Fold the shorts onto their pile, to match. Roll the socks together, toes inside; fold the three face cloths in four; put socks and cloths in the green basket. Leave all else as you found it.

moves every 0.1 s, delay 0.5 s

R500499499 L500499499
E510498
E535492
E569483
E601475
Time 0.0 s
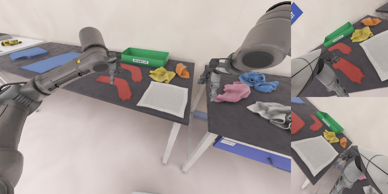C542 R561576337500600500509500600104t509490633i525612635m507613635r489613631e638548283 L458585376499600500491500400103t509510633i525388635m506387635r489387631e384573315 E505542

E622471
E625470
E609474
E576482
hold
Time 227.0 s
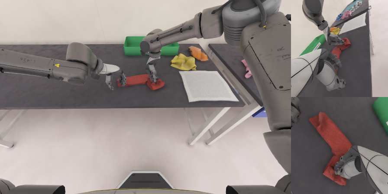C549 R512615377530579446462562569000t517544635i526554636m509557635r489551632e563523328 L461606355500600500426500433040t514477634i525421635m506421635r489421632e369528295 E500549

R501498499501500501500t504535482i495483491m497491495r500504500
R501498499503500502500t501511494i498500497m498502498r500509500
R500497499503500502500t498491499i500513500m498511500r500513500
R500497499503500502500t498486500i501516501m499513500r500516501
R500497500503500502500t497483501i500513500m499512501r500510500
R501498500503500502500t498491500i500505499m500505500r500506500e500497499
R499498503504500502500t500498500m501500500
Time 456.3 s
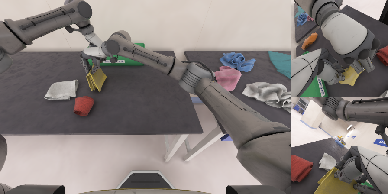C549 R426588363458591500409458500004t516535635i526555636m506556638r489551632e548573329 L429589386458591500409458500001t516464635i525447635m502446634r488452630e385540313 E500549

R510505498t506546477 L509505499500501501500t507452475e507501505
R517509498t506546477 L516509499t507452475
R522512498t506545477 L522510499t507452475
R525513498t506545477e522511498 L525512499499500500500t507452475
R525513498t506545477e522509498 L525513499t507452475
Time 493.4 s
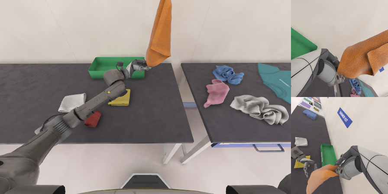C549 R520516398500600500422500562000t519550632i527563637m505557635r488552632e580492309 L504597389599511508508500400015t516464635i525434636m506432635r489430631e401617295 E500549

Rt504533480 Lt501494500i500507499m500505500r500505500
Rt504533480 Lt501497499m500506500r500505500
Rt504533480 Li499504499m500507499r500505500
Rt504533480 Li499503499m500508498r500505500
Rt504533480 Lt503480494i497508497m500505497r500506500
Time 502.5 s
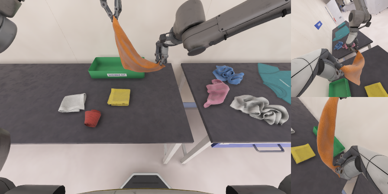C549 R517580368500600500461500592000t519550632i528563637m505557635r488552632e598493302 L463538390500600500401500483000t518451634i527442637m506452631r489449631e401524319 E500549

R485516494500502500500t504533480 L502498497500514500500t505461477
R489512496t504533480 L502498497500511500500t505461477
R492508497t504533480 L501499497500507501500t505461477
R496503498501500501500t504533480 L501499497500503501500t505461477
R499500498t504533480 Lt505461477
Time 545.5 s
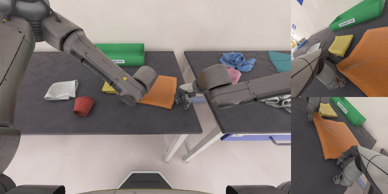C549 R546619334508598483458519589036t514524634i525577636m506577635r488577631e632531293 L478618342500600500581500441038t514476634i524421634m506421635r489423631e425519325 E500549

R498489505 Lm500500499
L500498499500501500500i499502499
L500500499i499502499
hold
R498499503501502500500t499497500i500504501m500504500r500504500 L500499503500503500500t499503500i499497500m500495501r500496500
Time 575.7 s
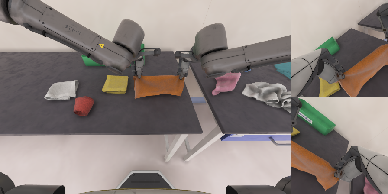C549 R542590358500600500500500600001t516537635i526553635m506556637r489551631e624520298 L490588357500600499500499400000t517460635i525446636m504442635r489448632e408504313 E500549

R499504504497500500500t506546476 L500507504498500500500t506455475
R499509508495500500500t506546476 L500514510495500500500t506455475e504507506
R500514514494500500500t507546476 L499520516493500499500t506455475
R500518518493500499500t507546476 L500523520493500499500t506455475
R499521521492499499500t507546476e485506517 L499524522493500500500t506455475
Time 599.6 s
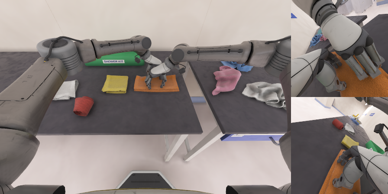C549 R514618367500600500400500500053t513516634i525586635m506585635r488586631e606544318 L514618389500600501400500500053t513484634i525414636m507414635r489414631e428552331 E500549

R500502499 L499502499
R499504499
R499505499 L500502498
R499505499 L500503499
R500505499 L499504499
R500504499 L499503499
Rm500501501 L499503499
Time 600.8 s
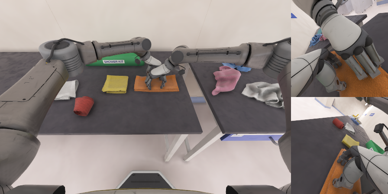C549 R514620367500600501400500500053t513516634i525585635m506585635r488586631e606545319 L514620390500600501400500500053t513484634i525414636m507414635r489414631e428553331 E500549

hold
Rt500503500i500497500m500498500r500497500 Lt500497500i500503500m500503500r500503500
Rt501505500i500495500m500495500r500495500 Lt501495500i500505500m500505500r500505500
L500503499
Rt501505500i500495500m500495500r500495500 Lt501495500i500505500m500505500r500505500
Ri500495500m500495500r500495500 Li500506500m500505500r500505500
Rt501504500r500495500 Lt501496500m500505500r500505500
Rt501504500i500495500m500496500r500495500 Lt501496500i500506500m500505500r500505500
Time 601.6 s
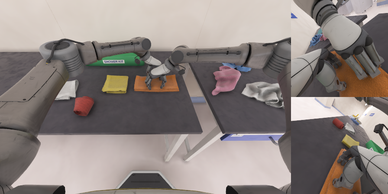C549 R514620368500600501400500500053t513516634i524585635m506585635r488585631e606546319 L514620390501600500400501500053t513484634i525415636m507415635r489414631e428553331 E500549

Rt501505500i500496500m500496500r500495500 Lt501496500i500506500m500505500r500504500
Rt501505500i500496500m500496500r500495500 Lt501495500i500506500m500505500r500504500
Rt501505500i500495500m500496501r500495500 Li500507499m500504500r500504500
Rt501505500m500496501r500495500 Lt501495500i500507499m500504500r500504500
Rt501506500i500495500m500496500r500495500 Lt501495500i500506500m500504501r500504500
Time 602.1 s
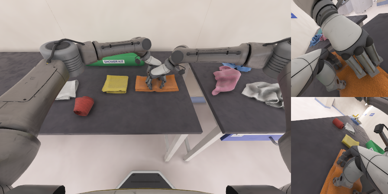C549 R514620368500600501400500500043t513519634i525579635m506579635r489577631e606545319 L514620390501600500400501500042t514480634i525421636m507422635r489422631e428553331 E500549

R499504498t501506500i500495500m500495500r500495500 Lt501495500i500505500m500504501r500504500
Rt501506500i500495500m500495500r500495500 L499504499t501494500i500505500m500504500r500504500
Rt501506500i500495500m500496500r500495500 Lt501494500i500506500m500505500r500504500
Rt501507500i500495500m500496500r500495500 L498503499t501494500i500506500m499505500r500504500
Rt501507499i500495500m500496500r500494500 Lt501494500i500507500r500504500
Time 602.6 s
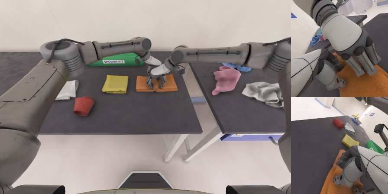C549 R514620368500600501400500500035t514523634i525574635m506574635r489571631e606545319 L514620390500600500400500500032t514477634i525428636m507428635r489428631e429553331 E500549

Rt501507500i500495500m500496501r500494500 Lt501493500i499508499m500505500r500505500
Rt501507500i500495500m500496501r500494499 Lt501492500i499509499m500505500r500505500
Rt501507500i500495500m500495500r500493499 Lt501497499i499504499m500505500r500505500
Rt501503499i500494500m500494500r500493499 Lm500506500r500505500
Ri500493500m500494500r500493499 Lm500507499r500505500
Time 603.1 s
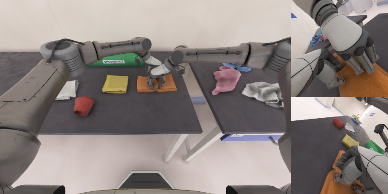C549 R513620368500600501400500500021t515529635i525566635m506567635r489563632e606545319 L514620390500600500400500500020t515471635i525435636m507434635r489435631e428553331 E500549

Ri500493499m500494499 Lt502481495i498512496m499504497r500505500
R501504499i500492498m500493499 L498503500t504465488i496520492m499508495
Ri500496499m500493499 Lt506453478i495527487m499511493
R501504498i499498499m500496499 L499503500t506458479i495526487
Rt502519495i497492497m500495497 Lt505460479
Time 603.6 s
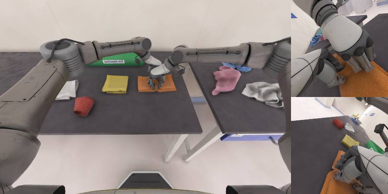C549 R513619368500600501400500500013t515531636i525560636m506561636r488557632e605545319 L514619390500600500400500500016t515471635i525439637m507438636r489442631e428553331 E500549

Rt504536487i495483492m499490494 Lt505460479m499512494
Rt507549478i494476488m499486492 Lt505460479i494527487m499513494r500502500
Rt506546478r501492496 Lt505460479
R501505498t506546478i493478488 Lt505460479
R500505498t506546477i493477487m497485492 L499504499t505459479i494527487m498514494
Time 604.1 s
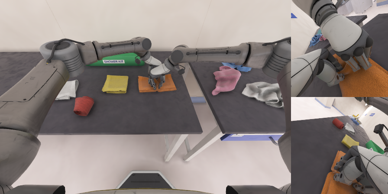C549 R513619368500600501400500500010t515529635i525554636m507556637r488554632e606545319 L514620390500600500400500500004t517461633i524442636m507440635r489446632e429553331 E500549

Rt506546478i493476487r500492496 Lt506459479r500502499
Rt506546478 Lt506459479
R500504498t506545478m497484492 L499503500t506458478i494528486
R499505498t506546478 Lt506458478
Rt506546477 L499504500t506457478
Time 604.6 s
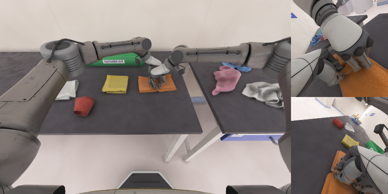C549 R513619368500600501400500500004t516534634i525552635m509556636r489554632e606545319 L514620390501600500400501500003t517461633i525442636m507441635r489447632e429553331 E500549

Rt506546477 Lt506457478m501514493
R499504498t506546477 L499503500t506457478
Rt506546477 L500503500t506457478i493528486
R499505498t506546477m498484491 L500504500t506457478i493529486
Rt506546477 Lt506457478
Rt506546477 L500503499t506456477
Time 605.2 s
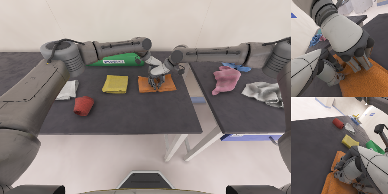C549 R513619368500600501400500500004t516534634i525553635m507556636r489554632e605545319 L514620390500600500400500500003t517462634i525443636m505441635r489448632e429554332 E500549

R498504498t506546477 Lt506456477m496514493
Rt506546477 Lt506455477
R498505498t506546477 L500504500t506455477
Rt506546477 Lt506455477
Rt506546477 Lt506455477
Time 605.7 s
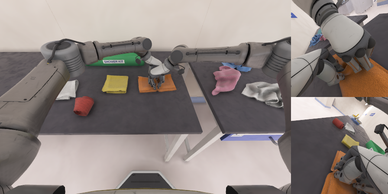C549 R513619368500600501400500500004t516534634i525553635m507556636r489554632e605545320 L515620390500600500400500500003t516462634i526444636m509442635r488447632e429554332 E500549

R499504498t506546477 L500503499t506455477
Rt506546477 Lt506455477
Rt506546477 L499504500t506455477
Rt506546477 Lt506455477
Rt506546477 Lt506455477
Rt506546477 L499503500t506455477
Rt506546477 Lt506455477
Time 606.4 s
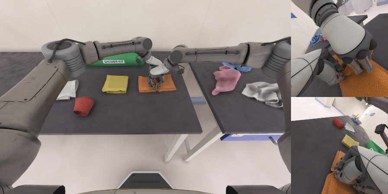C549 R513619368500600501400500500004t516534634i525553635m507556636r489553632e605545320 L515619390500600500400500500003t516462634i526444636m504442635r489448632e429553332 E500549

Rt506546477 Lt506455477
Rt506546477 Lt506455476
Rt506546477 Lt506455476
Rt506546477 Lt506455477
R499501498499500501500t506546477 L499499500t506455477
R499491498499500502500t506546477 L499490499500500502500t506455477
R499480498499500504500t506546477 L499478499501500504500t506455476
R498468497500500506500t506546477m498483491 L498466499501500506500t506455476
R496461496500500508500t506546477e507492495 L496461498501500508500t506455476m502514493e511472500
R493462497500500510500t506546477e506495496 L494462499500500510500t506455476e516471499
R489466499499501512500t506546477e505502497 L490465499500500513500t506455476e519472499
R485469500499501515500t506546477e504509499 L484469500500500515500t506455476m497515493e518475498
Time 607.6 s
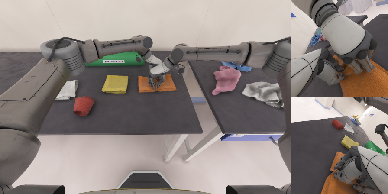C549 R512618367499600500400499500004t516535634i525553635m507556637r489553632e605545319 L515618390499600500400499500003t516462635i526444636m504442635r489448632e430552331 E500549

R479471499500500516500t506546477 L478472500500500516500t506454476m496514493e515476497
R476475498500500515500t506545477 L475475499500500515500t506454476
R475480499500500513500t506545477m497481489 L475479499500500513500t507454476m501514493
R479485499500500510500t506545477 L477485499500500511500t507454476
R485491499500500507500t506545477 L483490499500500508500t507454476
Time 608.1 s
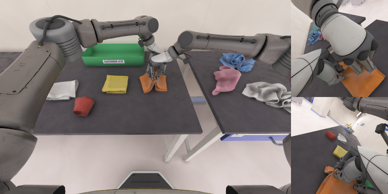C549 R508599367481598499402481500004t516535634i525553635m508557638r489553632e610542316 L511599389481598500402481500003t516463635i526444636m509443635r489448632e433538331 E500549

R491496498t506545477 L491495499t507454476i492528486
Rt506545477 Lt507454476
Rt506545477 Lt507453476
R500500499t506545477 Lt507453475i492527486m497514493
Rt506545477 Lt507453475
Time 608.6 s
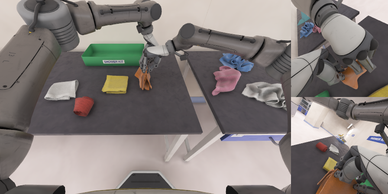C549 R497588367460592499408460500004t516536634i526554636m509558638r489553632e609547317 L499589389460591500409460500003t516463635i526445636m508443635r489448631e436528329 E500549

Rt506545477 Lt507453475
Rt506545477 Lt507453475
Rt506545477 Lt507453475
Rt506545477 Lt507453475
Rt506545477 Lt507453475
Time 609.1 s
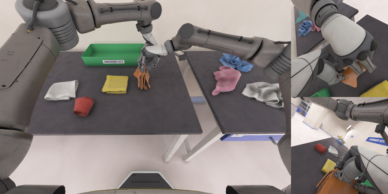C549 R495588367458591499409458500004t516536634i526554636m509558638r489553632e608548317 L498588389458591500409458500002t516463635i526445636m510444635r489448631e436527328 E500549

Rt506545477 Lt507453475
Rt506545477 Lt507453475
Rt506545477 Lt507453475
Rt506545477 Lt507453475
Rt506545477 Lt507453475
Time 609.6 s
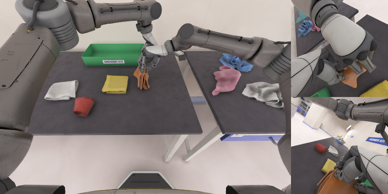C549 R495588367458591499409458500004t516536634i526554636m509558638r489553632e608548317 L498588389458591500409458500002t516463635i526445636m509444635r489448631e436527328 E500549

Rt506545477 Lt507453475
Rt506545477 Lt507453475
Rt506545477 Lt507453475
Rt506545477 Lt507453475
Rt506545477 Lt507453475
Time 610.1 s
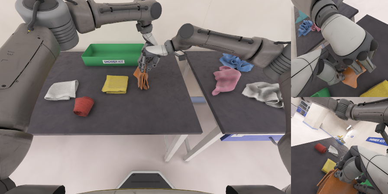C549 R495588367458591499409458500004t516536634i526554636m509558638r489553632e608548317 L498588389458591500409458500002t516463635i526445636m509444635r489448631e436527328 E500549

Rt506545477 Lt507453475
Rt506545477 Lt507453475
Rt506545477 Lt507453475
Rt506545477 Lt507453475
Rt506545477 Lt507453475
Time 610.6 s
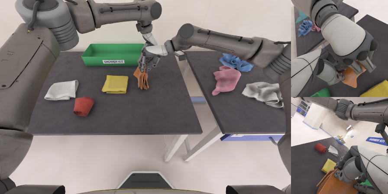C549 R495588367458591499409458500004t516536634i526554636m509558638r489553632e608548317 L498588389458591500409458500002t516463635i526445636m509444635r489448631e436527328 E500549

Rt506545477 Lt507453475
Rt506545477 Lt507453475
Rt506545477 Lt507453475
Rt506545477 Lt507453475
Rt506545477 Lt507453475
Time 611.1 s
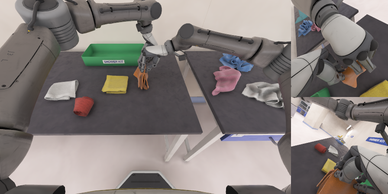C549 R495588367458591499409458500004t516536634i526554636m509558638r489553632e608548317 L498588389458591500409458500002t516463635i526445636m509444635r489448631e436527328 E500549

Rt506545477 Lt507453475
R499499498t506545477 Lt507453475
R492500498500500501500t506545477 L492500499t507453475
R483502498501500502500t506545477 L483502499500500501500t507453475
R479504499501500502500t506545477 L478505499500500502500t507453475
R481505498501500503500t506545477e489508508 L480507499500500503500t507453475
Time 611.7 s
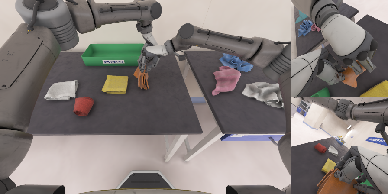C549 R495588367458591499409458500004t516536634i526554636m509558638r489553632e608548317 L498588389458591500409458500002t516463635i526445636m509444635r489448631e436527328 E500549

R494507498t506545477e497508503 L492507499t507453475
R507508498t506545477e504509498 L507508498t507453475
R520509498t506545477e512512493 L520509498t507453475
R526509498t506545477e516512490 L527509499t507453475e531508504
R528510499t506545477e517511489 L527510499t507453475
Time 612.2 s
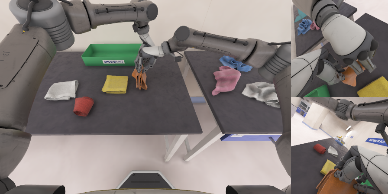C549 R490589367456590500410456500004t516536634i526554636m509558638r489553632e605550319 L493590389456590500410456500002t516463635i526445636m509444635r489448631e432527328 E500549

R525510499t506545477 L525510499t507453475
R522513498500500499500t506545477 L521512499500500499500t507453475
R519513499500500498500t506545477 L520513499500500498500t507453475
R518513499500500498500t506545477 L517514499t507453475
R516513499500500498500t506545477 L516513499501501498500t507453475
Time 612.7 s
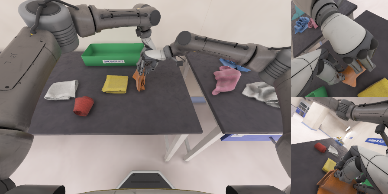C549 R495593367455589500411455500004t516536634i526554636m509558638r489553632e609553317 L497594389455589500411455500002t516463635i526445636m509444635r489448631e437529329 E500549

R513511498t506545477 L512510498t507453475
R509508498t506545477 L508507498t507453475
R504504498t506545477 L504504499500500499500t507453475
Rt506545477 Lt507453475
Rt506545477 Lt507453475
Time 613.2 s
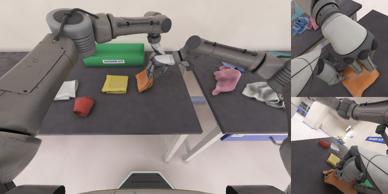C549 R507600367456590500410456500004t516536634i526554636m509558638r489553632e616557312 L509601389456590499410456500002t516463635i526445636m509444635r489448631e448534330 E500549

Rt506545477 Lt507453475
Rt506545477 Lt507453475
R502502499500500499500t506545477 L502503499t507453475
R507507499t506545477 L506508499500500499500t507453475
R512512498500500498500t506545477 L511513498500500498500t507453475
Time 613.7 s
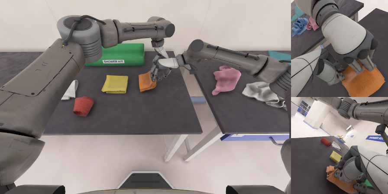C549 R511604367457590500410457500004t516536634i526554636m509558638r489553632e618560310 L513605389457590500410457500002t516463635i526445636m509444635r489448631e451537330 E500549

R516516498500500498500t506545477e504505496 L515515498500500498500t507453475
R517516498500500497500t506545477 L518516498501500498500t507453475
R518516499500500497500t506545477 L518516499501500497500t507453475
R518515499500500497500t506545477 L517515499t507453475e523514495
R517513499500500497500t506545477 L516513498500501497500t507453476e523514496
R514509498t506545477 L513509498t507453476e520511495
